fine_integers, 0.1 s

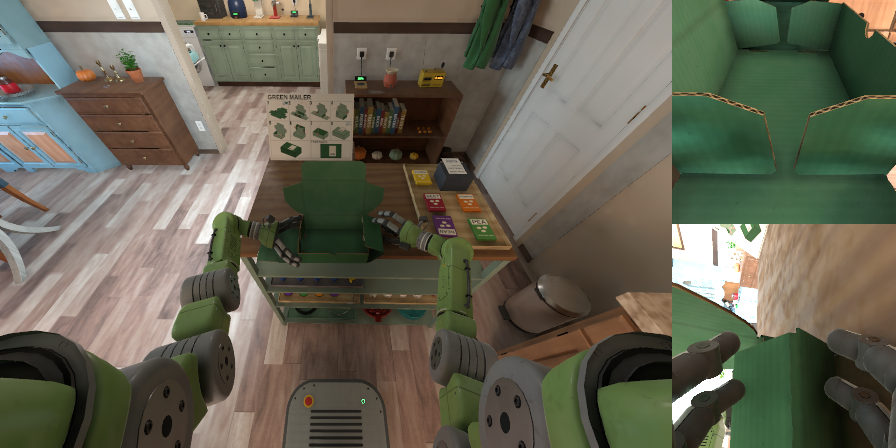R 620 -155 969, 63 74 -25, 0 -32 -95, 56, tips 18 -36 147, 18 36 146, -18 36 147, -18 -36 146. L 578 119 929, -2 -95 -31, -100 2 0, 126, tips 18 89 137, 18 -90 137, -18 -90 137, -18 90 136. Base. Head 0 50. Camera 111 1 1581, 64 0 -77, 0 -100 0
61955,-15502,96925,-18159,4628,-6382,5568,1842,-3571,14657,1842,3597,14638,-1842,3627,14662,-1842,-3608,14644,57788,11881,92873,14190,-14515,10330,12610,1846,8929,13677,1842,-8974,13681,-1842,-8953,13664,-1842,8978,13623,0,0,0,15,8742

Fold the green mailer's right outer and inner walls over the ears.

61883,-13719,97879,-19485,4248,-6893,5560,1842,-3576,14658,1842,3646,14656,-1842,3681,14641,-1842,-3670,14635,57757,11044,93114,14257,-14465,10372,12610,1846,8792,13755,1842,-8749,13797,-1842,-8954,13621,-1842,8957,13638,-2,1,1,27,8742
